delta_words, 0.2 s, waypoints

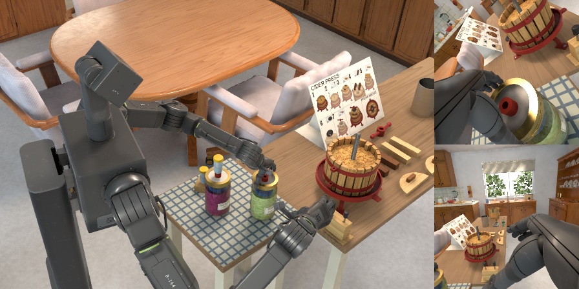R 257 1006 981, -8 62 78, 90 -29 32, 81, tips 13 -10 103, 18 89 104, 3 90 105, -11 90 102, -24 88 86. L 185 1268 1371, 0 100 0, -58 0 -81, 81, tips 13 20 99, 17 -98 99, 3 -99 100, -11 -99 97, -23 -93 82. Base. Camera 1441, 1 63 78, 100 -1 0

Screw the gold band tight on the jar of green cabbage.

R right 0 L right 2 down 1 tipaway 0t500500499i501499499m501499500l499498497 B500500500
